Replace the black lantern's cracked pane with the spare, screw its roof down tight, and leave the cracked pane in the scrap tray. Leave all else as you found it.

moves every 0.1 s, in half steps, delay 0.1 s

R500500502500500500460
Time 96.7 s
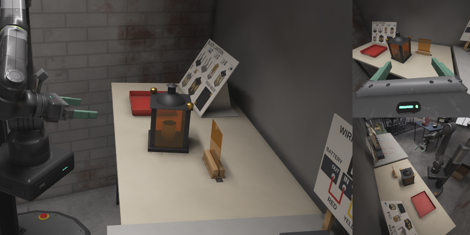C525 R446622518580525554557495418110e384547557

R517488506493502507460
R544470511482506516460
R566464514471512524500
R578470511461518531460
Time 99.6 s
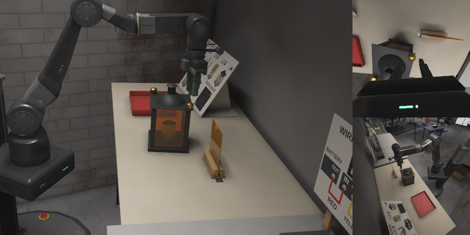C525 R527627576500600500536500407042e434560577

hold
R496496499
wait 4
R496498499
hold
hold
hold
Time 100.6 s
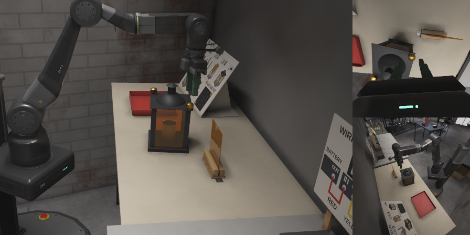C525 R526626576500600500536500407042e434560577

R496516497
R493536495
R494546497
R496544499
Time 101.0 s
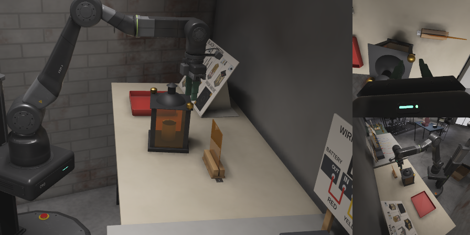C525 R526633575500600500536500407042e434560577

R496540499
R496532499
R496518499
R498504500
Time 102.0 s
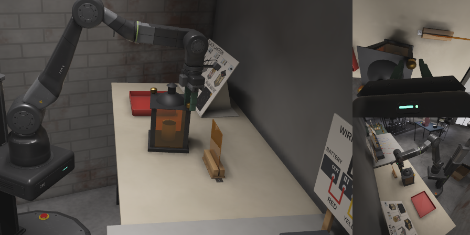C525 R526641575500600500536500407024e435561577

hold
hold
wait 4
R496498499500454500500
R498498498500408500500
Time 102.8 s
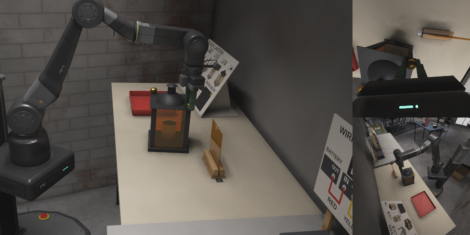C525 R526641575500600500540500409024e435561577

R498498498500392500500
R498498498500390500500
R498498498500390500500
R498498500500390500500
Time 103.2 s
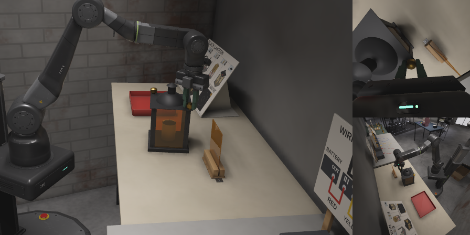C525 R526641575500600500595500467024e435561577

R498498500500392500500
R498498500500392500500
R498498500500390500500
R498498500500390500500
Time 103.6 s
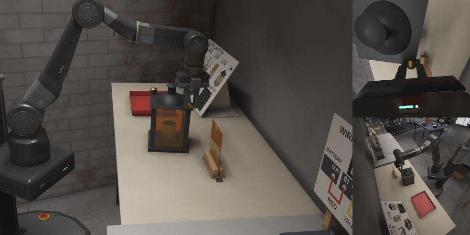C525 R526641575500600500588500548024e435561577

R498498500500390500500
R498498500500390500500
R496498500500392500500
R496498500500392500500
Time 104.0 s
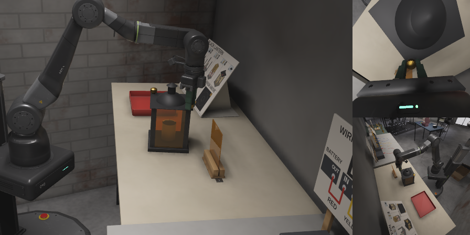C525 R526640575500600500522500597024e435561577

R496498500500390500500
R496498500500390500500
R496498500500390500500
R496498500500390500500
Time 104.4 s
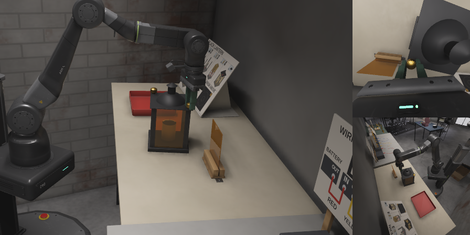C525 R526640575500600500443500582024e435561577

R496498500500392500500
R496498500500392500500
R496498500500390500500
R496498499500390500500
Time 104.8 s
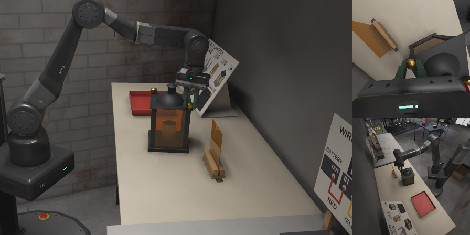C525 R526640576500600500401500512024e435561577

R496498499500390500500
R496498499500390500500
R496498499500392500500
R496498499500392500500
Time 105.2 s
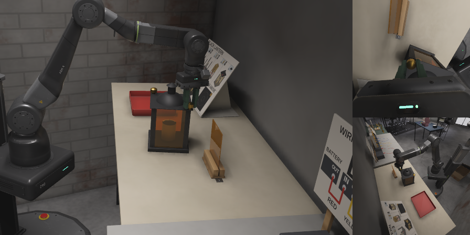C525 R526640576500600500425500434024e435561577

R496498499500390500500
R496498499500398500510
R496498499500438500509
R496498500500478500500
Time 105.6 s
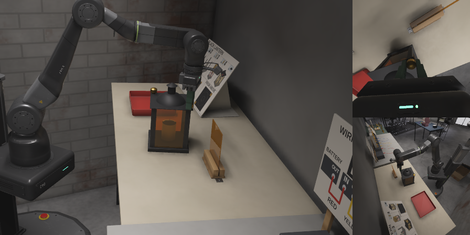C525 R526640575500600500491500400024e435561577

hold
hold
hold
R500498498500508500500
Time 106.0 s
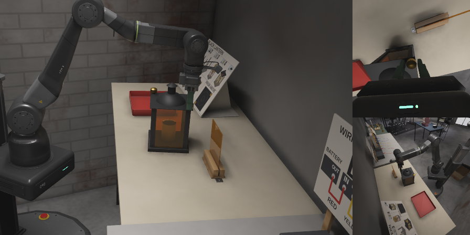C525 R525640576500600500495500400033e435561577

R498498498500548500500
R498498498500588500500
R498498498500606498500
R498498498500610498500
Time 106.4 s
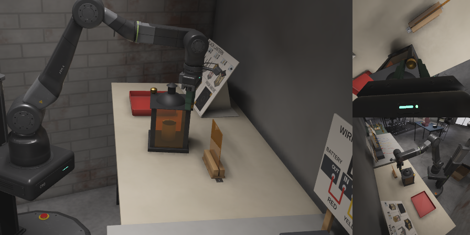C525 R526640575500600500443500418033e435561577

R496496500500610500500
R498498500500608500500
R498500498500608500500
R498498498500610500500
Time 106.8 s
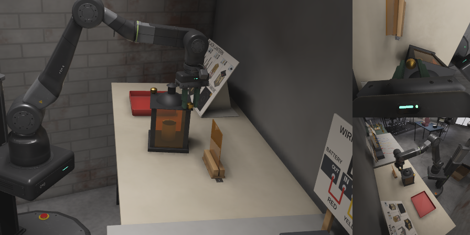C525 R526640575500600500403500477033e435561577

R498498498500610500500
R498498500500608500500
R496498500500608500500
R496496499500610500500
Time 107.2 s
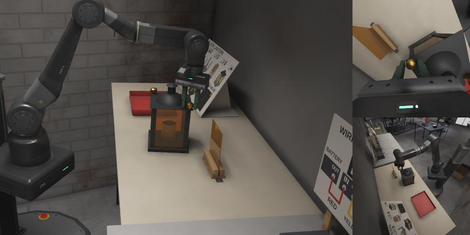C525 R526640575499600500418500557033e435561577

R498496498500610498500
R498498498500608498500
R498498500500608500500
R498498500500610500500
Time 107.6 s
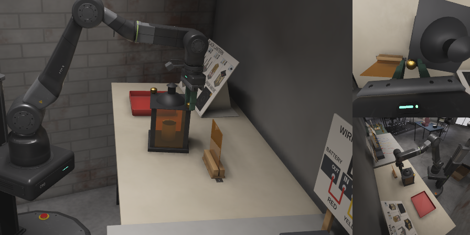C525 R526640575500600500487500599033e435561577

R498500500500610500500
R496498499500608500500
R498498498500608500500
R498498498500610500500
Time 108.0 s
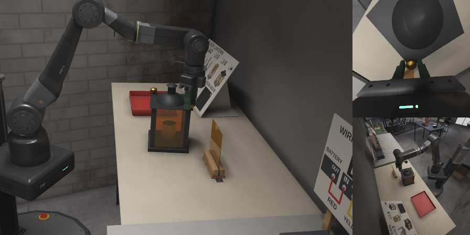C525 R526640575500600500565501576033e436561577

R498498498500610498500
R498496498500602498500
R496496500502562500500
R498498500502520500500
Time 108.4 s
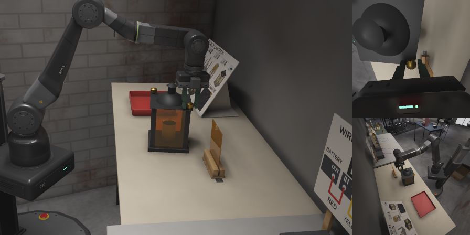C525 R526640575500600500600500509033e435561577

hold
R498498498500500500467
hold
hold
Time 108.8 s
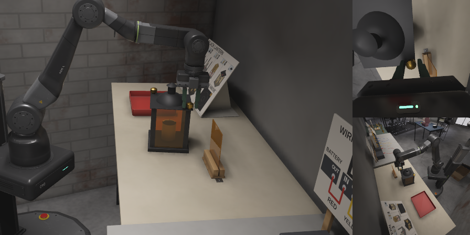C525 R526640575500600500600500505032e436561577

hold
hold
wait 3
R498498500500454498500
R498498500500406498500
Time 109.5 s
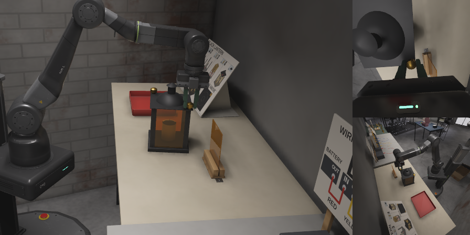C525 R526640575499600500598500519025e436561577

R498498500500392498500
R498498500500392500500
R498498500500390500500
R498498500500390500500
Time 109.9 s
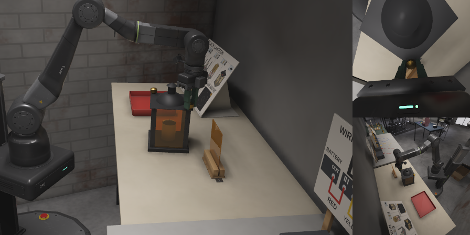C525 R526640575500600500551500586025e436561577

R498498500500392500500
R498498500500392500500
R498498500500390500500
R496498500500390500500
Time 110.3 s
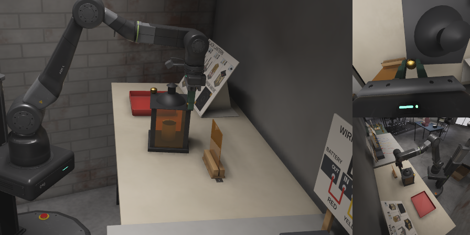C525 R526640575500600500461500592025e435561577

R496498500500390500500
R496498500500390500500
R496498500500392500500
R496498500500392500500
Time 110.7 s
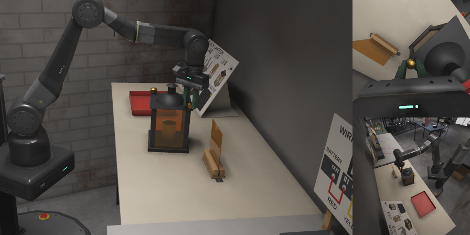C525 R526640575500600500409500542025e435561577

R496498500500390500500
R496498500500390500500
R496498500500390500500
R496498500500392500500
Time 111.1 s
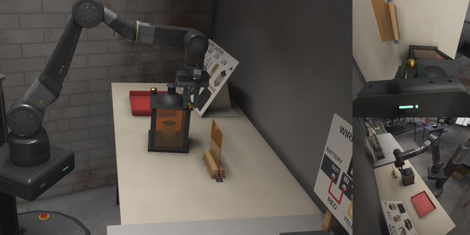C525 R526640576500600500408500461025e435561577

R496498500500392500500
R496498500500390500500
R496498500500390500500
R496498500500398500510
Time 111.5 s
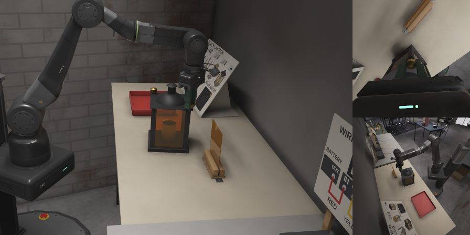C525 R526640575500600500467500405025e435561577

R496498500500438500508
R496498500500478500500
hold
hold
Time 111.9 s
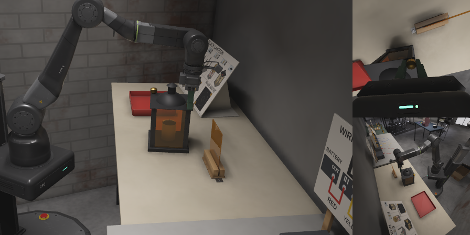C525 R526640576500600500496500400033e435561577

hold
R498500498500510500500
R498500498500548500500
R498498498500588500500
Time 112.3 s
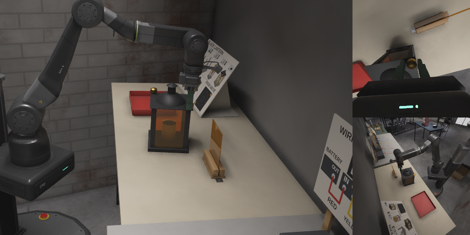C525 R526640576500600500480500402033e435561577

R498498498500606500500
R498498498500608500500
R498498498500608500500
R498498498500610500500
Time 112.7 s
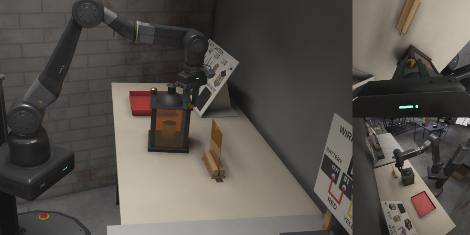C525 R526640575500600500415500448033e435561577

R498498498500610500500
R498498500500608500500
R496498500500608500500
R496498500500610500500
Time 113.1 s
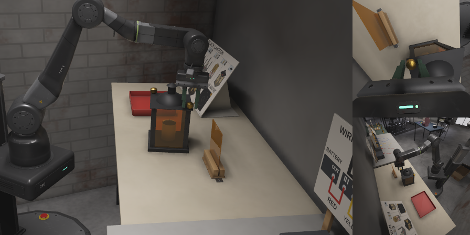C525 R526640575500600500404500529033e435561577

R498496498500610500500
R498498498500610500500
R498498498500608500500
R498498498500608500500
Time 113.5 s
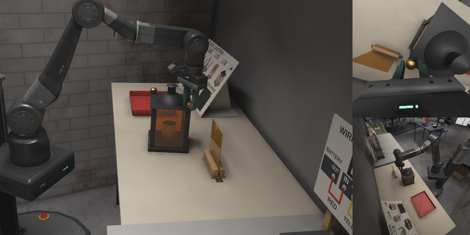C525 R526640575500600500457500590033e435561577

R498498500500610500500
R498498500500610500500
R496498499500608500500
R496498499500608500500
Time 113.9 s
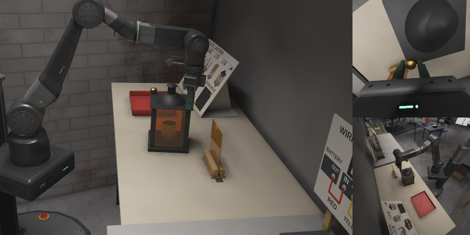C525 R526640575499600500539500592033e435561577

R498496498500610498500
R498498500500610498500
R498498500500608500500
R498498498500602500500
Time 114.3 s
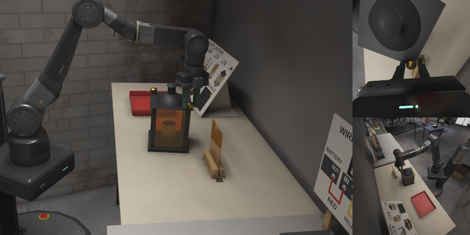C525 R526640575500600500594501533033e435561577

R498498498500564500500
hold
hold
R496498499500500498467
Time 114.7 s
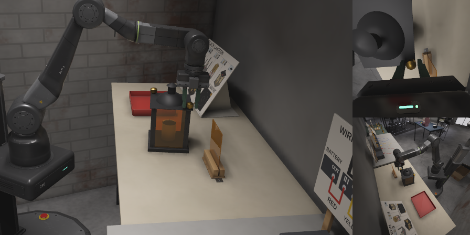C525 R526640575499600500600501505033e436561577

hold
hold
hold
hold
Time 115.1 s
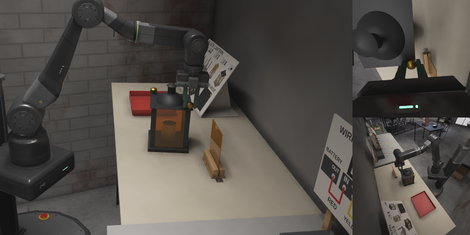C525 R526640575500600500600500505025e435561577

hold
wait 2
R498498500500454500500
R498498500500406500500
R498498500500392500500
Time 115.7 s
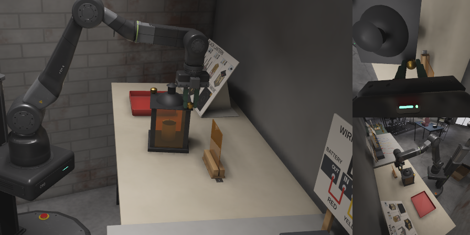C525 R526640575500600500592500539025e435561577

R498498498500392502500
R496498499500390502500
R496498499500390500500
R496498499500390500500
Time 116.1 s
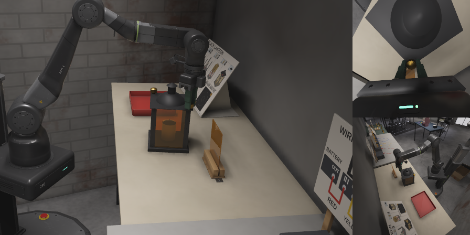C525 R526640575500600500522500597025e435561577

R496498499500390500500
R496498499500392500500
R496498499500392500500
R496498499500390500500
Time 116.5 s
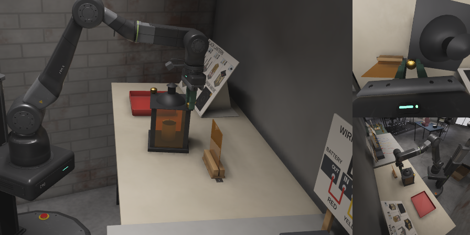C525 R526640575500600500452500588025e435561577

R496498499500390500500
R498498498500392500500
R498498498500392500500
R498498498500390500500
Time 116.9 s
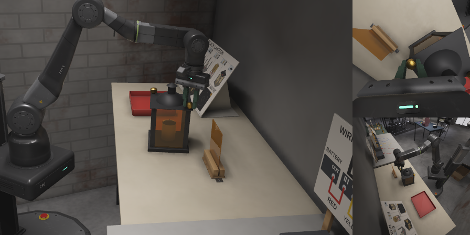C525 R526640575500600500403500523025e435561577

R498498498500390500500
R498498498500390500500
R498498498500390500500
R498498498500392500500
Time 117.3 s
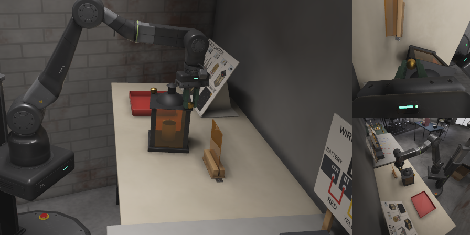C525 R526640575500600500418500442025e435561577

R498498498500392500500
R498498498500390500500
R498498498500398500510
R498498498500438500508
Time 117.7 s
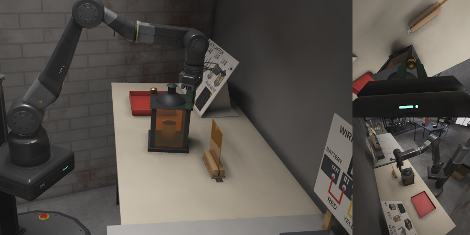C525 R526640575500600500485500401025e435561577

R498498498500478500500
hold
hold
hold
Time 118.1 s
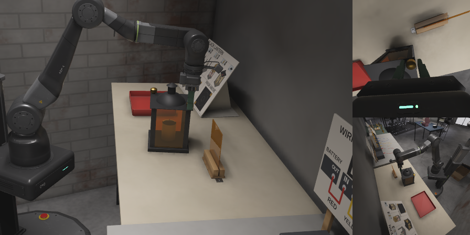C525 R526640575500600500495500400033e435561577

R496498500500508500500
R496498500500548500500
R498498500500588500500
R498498498500606500500
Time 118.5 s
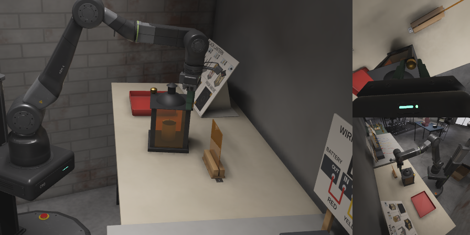C525 R526640575500600500461500408033e435561577

R498498498500608500500
R496498499500608500500
R496498500500610500500
R498498500500610500500
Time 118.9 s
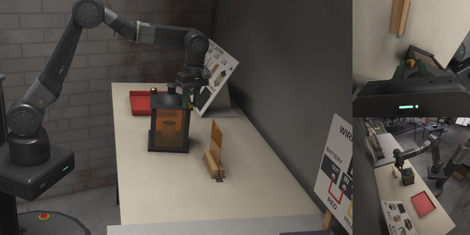C525 R526640575500600500405500467033e435561577

R498498498500608500500
R498498498500608500500
R498498498498610500500
R498498500498610500500
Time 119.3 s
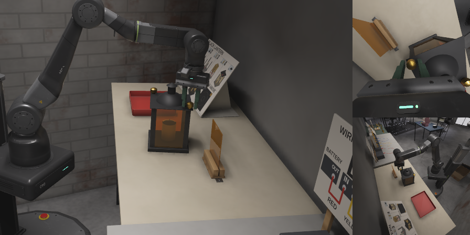C525 R526640575500600500412500548033e435561577

R496498500500610500500
R496498499500608500500
R498498498500608500500
R498498500500610500500
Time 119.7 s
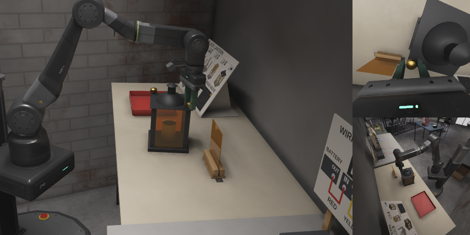C525 R526640575499600500477500597033e436561577

R496498500500610498500
R496498499500608498500
R498496498500608500500
R498498498500610500500
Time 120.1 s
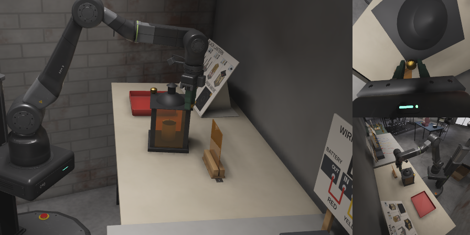C525 R526640575500600500557500582033e435561577

R498498500500610500500
R498498500500608500500
R498498498500602500500
R496498499500564498500
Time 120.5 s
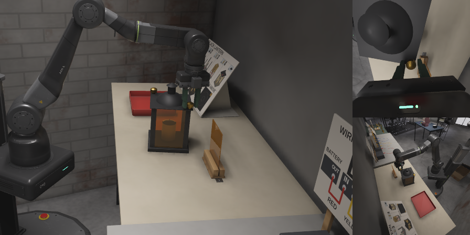C525 R526640575499600500599501515033e436561577

hold
hold
R498498498502500500467
hold
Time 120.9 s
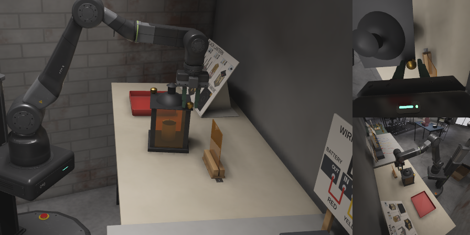C525 R526640575500600500600500505033e435561577

R498498500
R498498500
hold
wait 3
R498498500500454500500
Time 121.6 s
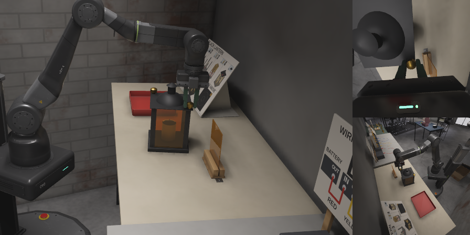C525 R526640575500600500600500505024e435561577

R498498500500406500500
R498498500500392500500
R498498500500392500500
R498498500500390500500
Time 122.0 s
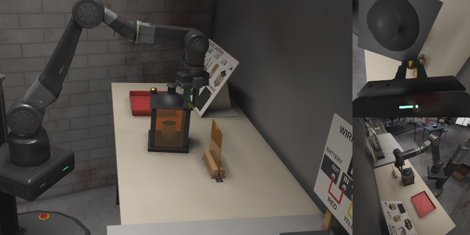C525 R526640575500600500576500565024e435561577

R498498500500390500500
R498498500500390500500
R498498500500390500500
R498498502500392500500
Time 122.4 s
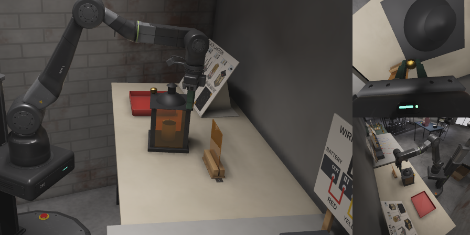C525 R526640575499600500501500600024e436561577

R498498502500392500500
R498498502502390500500
R496498500502390500500
R496498500502390500500
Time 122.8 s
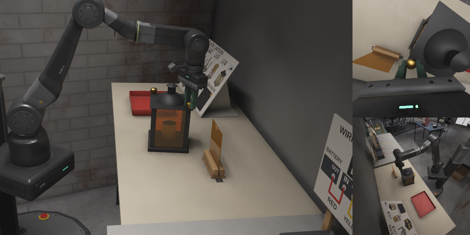C525 R526640575500600500427500568024e435561577

R496498500500392500500
R496498500500392500500
R496498500502390500500
R496498500502390500500
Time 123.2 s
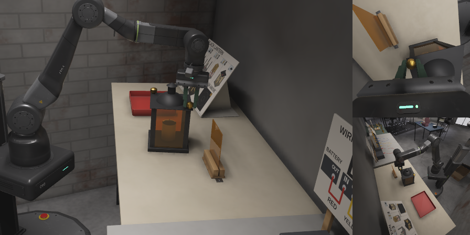C525 R526640575500600500400500491024e435561577

R496498500500390500500
R496496500500392500500
R496494500500392500500
R498494500500390500500
